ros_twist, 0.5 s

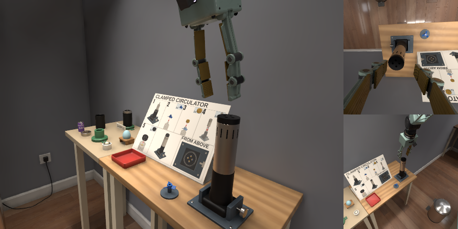R 738 -335 346, 22 -10 -97, 17 98 -6, 78. Camera 308 -610 395, 68 70 -23, 72 -69 3

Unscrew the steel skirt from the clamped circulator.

twist: {linear: {x: 0.032, y: -0.042, z: -0.127}, angular: {x: 0.21, y: 0.38, z: -0.13}}
gripper: {position: 0.078}
